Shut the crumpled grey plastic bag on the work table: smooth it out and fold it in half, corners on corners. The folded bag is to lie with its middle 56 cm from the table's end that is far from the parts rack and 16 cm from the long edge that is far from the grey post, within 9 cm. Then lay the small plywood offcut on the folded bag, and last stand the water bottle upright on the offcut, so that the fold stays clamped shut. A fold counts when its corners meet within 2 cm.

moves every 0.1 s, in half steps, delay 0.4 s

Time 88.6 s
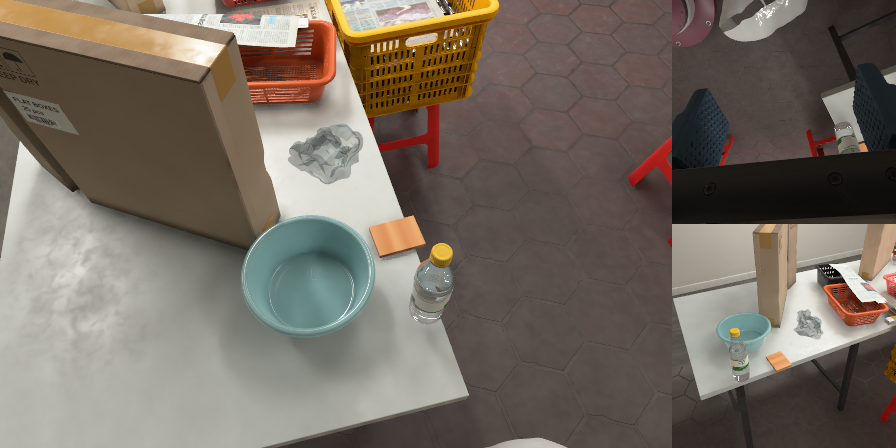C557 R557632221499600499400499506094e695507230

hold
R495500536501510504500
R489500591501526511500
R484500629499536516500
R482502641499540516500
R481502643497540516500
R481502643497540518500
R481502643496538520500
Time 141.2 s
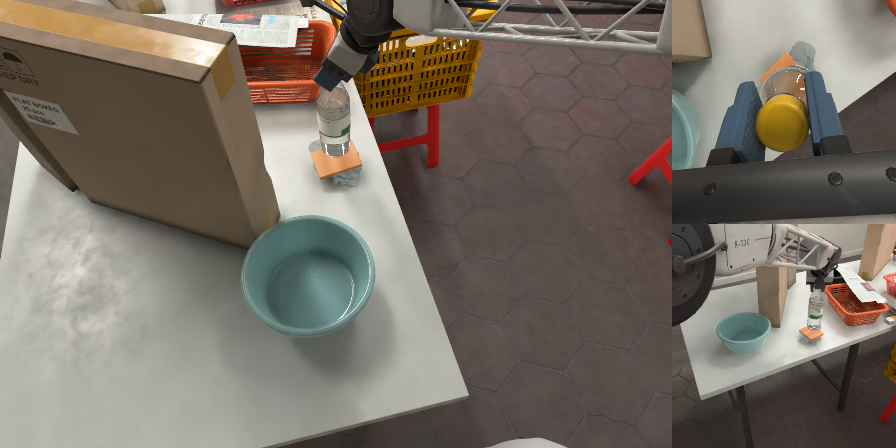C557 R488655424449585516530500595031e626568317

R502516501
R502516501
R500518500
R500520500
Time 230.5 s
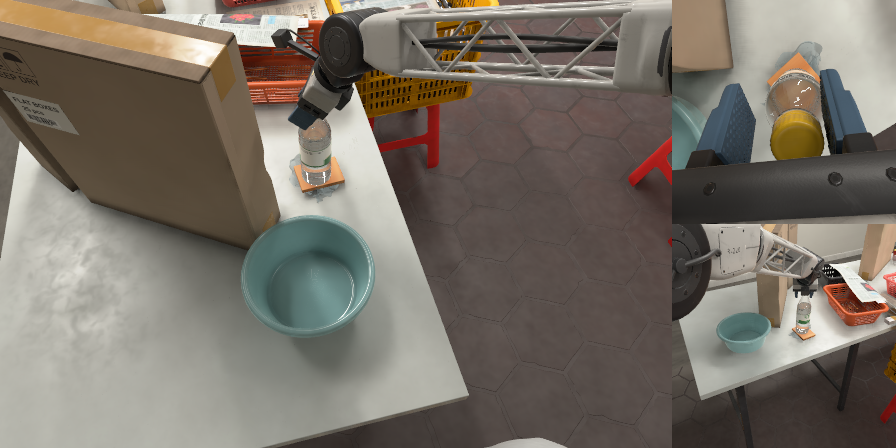C557 R476664414447584514525500597050e618570315

hold
R500500500500500500530
hold
hold
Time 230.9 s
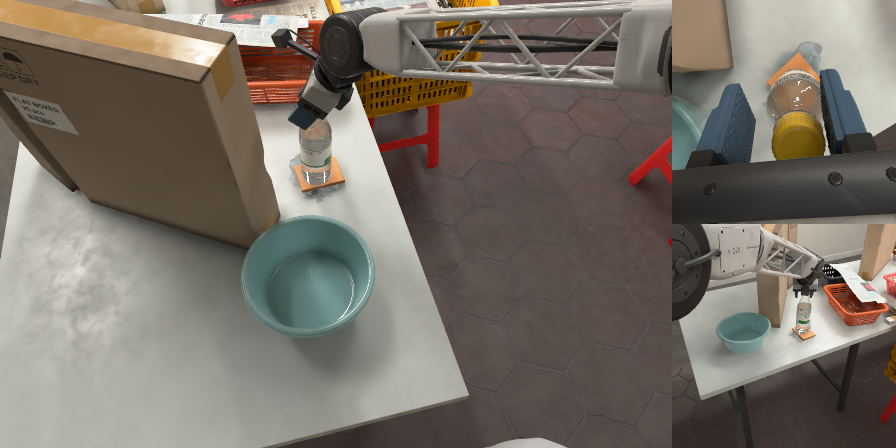C557 R476664414447584514525500597050e618570315

hold
hold
hold
hold
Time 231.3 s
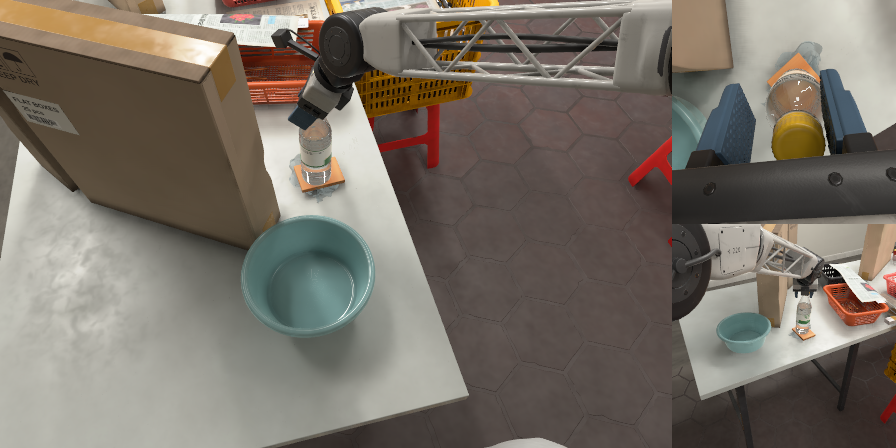C557 R476664414447584514525500597054e618570315

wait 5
R505472497500500500514
R512446495
R520428496
R527434494
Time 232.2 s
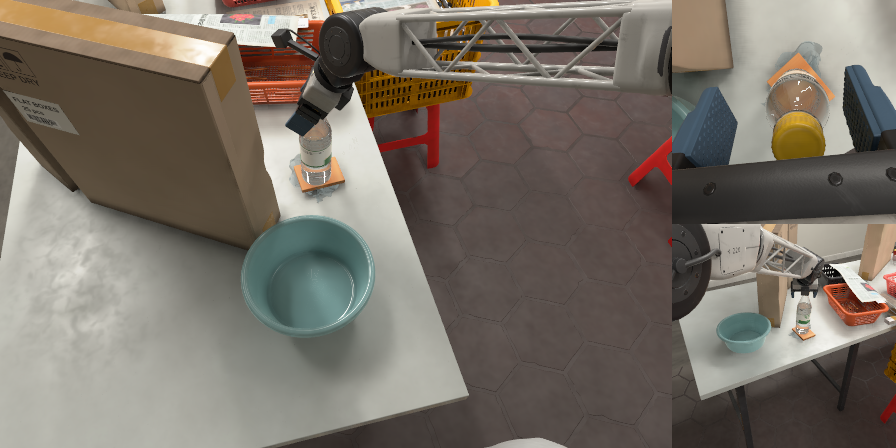C557 R476664414447584514525500597080e618570315

R536426492
R543426490
R531454493
R511482497
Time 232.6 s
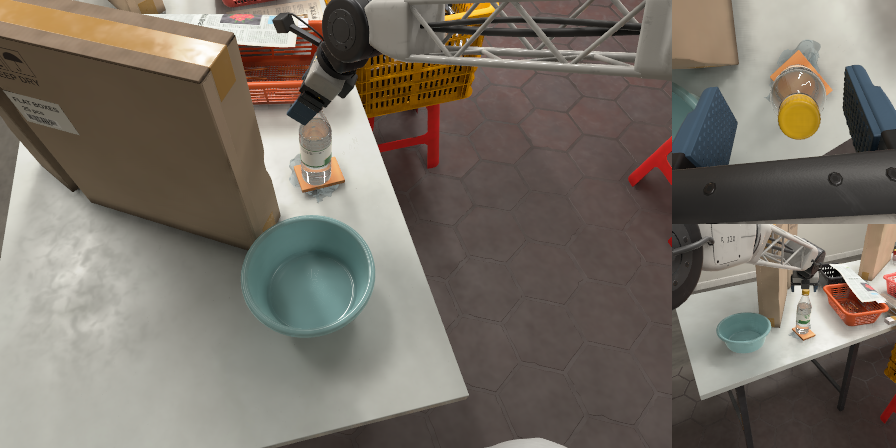C557 R479653413447584514525500597086e623563312

hold
hold
hold
hold
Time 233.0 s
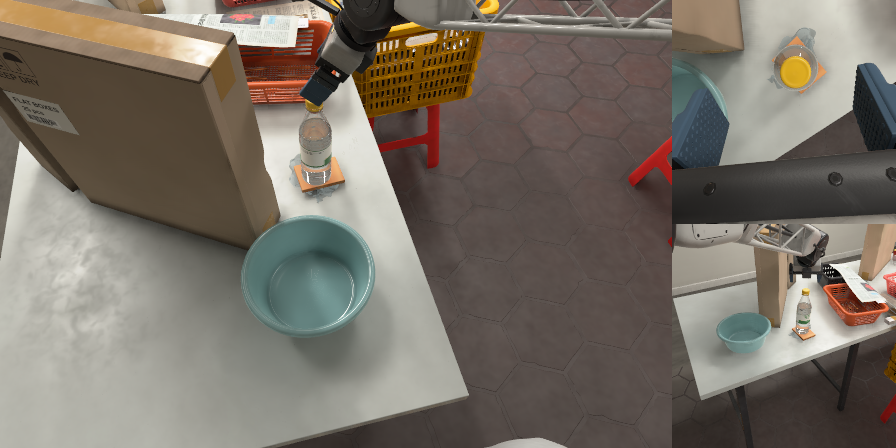C557 R486641411447584514525500597094e629556309

hold
hold
hold
hold
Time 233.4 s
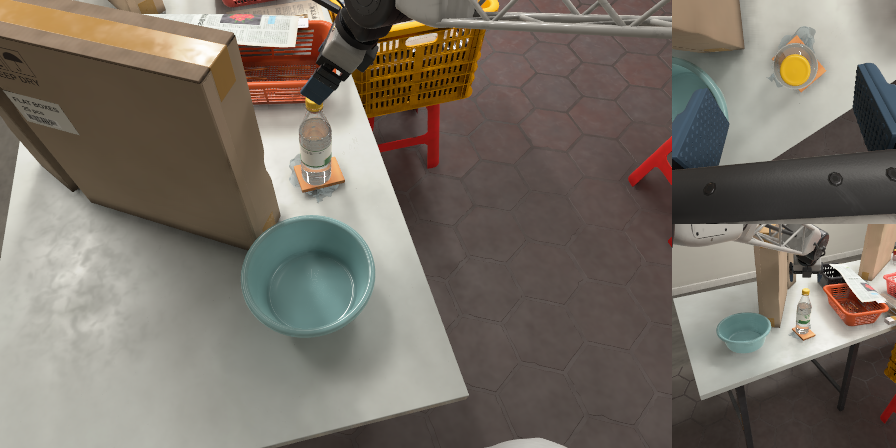C557 R486641411447584514525500597094e629556309

hold
hold
hold
hold
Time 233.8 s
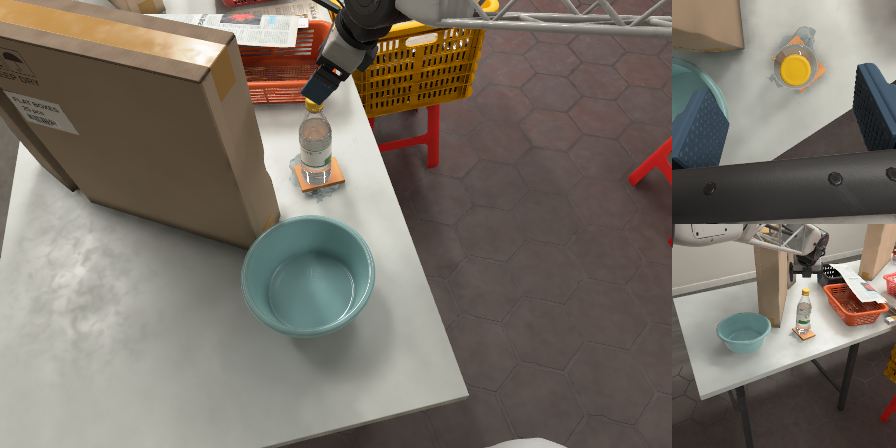C557 R486641411447584514525500597094e629556309

done
